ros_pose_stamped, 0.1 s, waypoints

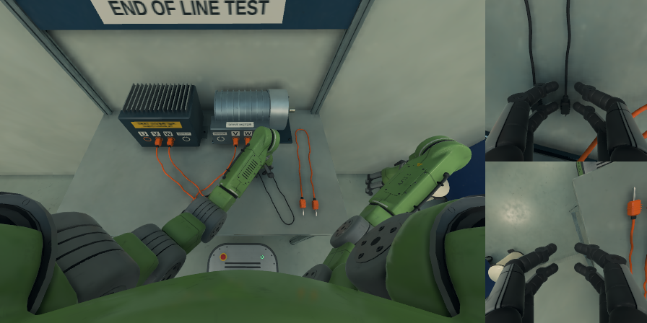R 340 -491 127, 0 0 -100, 30 95 0, 26, tips 18 -21 146, 18 21 146, -18 21 146, -18 -21 146. L 467 -70 22, 4 2 -100, -39 92 0, 23, tips 18 20 147, 18 -19 147, -18 -20 146, -18 20 147. Base. Head 0 61. Camera 99 -2 772, 49 0 -87, 0 -100 0
right_pose: {position: {x: 0.3396, y: -0.4913, z: 0.1265}, orientation: {x: -0.150, y: -0.989, z: 0.000, w: 0.001}}
right_gripper: {position: 0.0262}
right_thumb: {thumb_x: 0.0184, thumb_y: -0.0213, thumb_z: 0.1464}
right_index: {index_x: 0.0184, index_y: 0.0209, index_z: 0.1465}
right_middle: {middle_x: -0.0184, middle_y: 0.0209, middle_z: 0.1465}
right_ring: {ring_x: -0.0184, ring_y: -0.0214, ring_z: 0.1464}
left_pose: {position: {x: 0.4673, y: -0.0697, z: 0.0219}, orientation: {x: -0.199, y: 0.980, z: 0.005, w: 0.020}}
left_gripper: {position: 0.0230}
left_thumb: {thumb_x: 0.0181, thumb_y: 0.0196, thumb_z: 0.1469}
left_index: {index_x: 0.0184, index_y: -0.0194, index_z: 0.1468}
left_middle: {middle_x: -0.0184, middle_y: -0.0198, middle_z: 0.1464}
left_ring: {ring_x: -0.0184, ring_y: 0.0196, ring_z: 0.1467}
base: {forward: 0.0000, left: 0.0000, turn_left: 0.000}
head: {pan: 0.005, tilt: 1.061}

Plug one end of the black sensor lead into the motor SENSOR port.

right_pose: {position: {x: 0.3404, y: -0.4913, z: 0.1261}, orientation: {x: -0.148, y: -0.989, z: 0.001, w: 0.000}}
right_thumb: {thumb_x: 0.0184, thumb_y: -0.0217, thumb_z: 0.1466}
right_index: {index_x: 0.0184, index_y: 0.0216, index_z: 0.1465}
right_middle: {middle_x: -0.0184, middle_y: 0.0216, middle_z: 0.1465}
right_ring: {ring_x: -0.0184, ring_y: -0.0220, ring_z: 0.1465}
left_pose: {position: {x: 0.4668, y: -0.0691, z: 0.0128}, orientation: {x: -0.193, y: 0.981, z: 0.006, w: 0.022}}
left_gripper: {position: 0.0123}
left_thumb: {thumb_x: 0.0181, thumb_y: 0.0136, thumb_z: 0.1469}
left_index: {index_x: 0.0184, index_y: -0.0141, index_z: 0.1468}
left_middle: {middle_x: -0.0184, middle_y: -0.0148, middle_z: 0.1464}
left_ring: {ring_x: -0.0184, ring_y: 0.0143, ring_z: 0.1467}
base: {forward: 0.0004, left: 0.0000, turn_left: -0.001}
head: {pan: 0.018, tilt: 1.052}
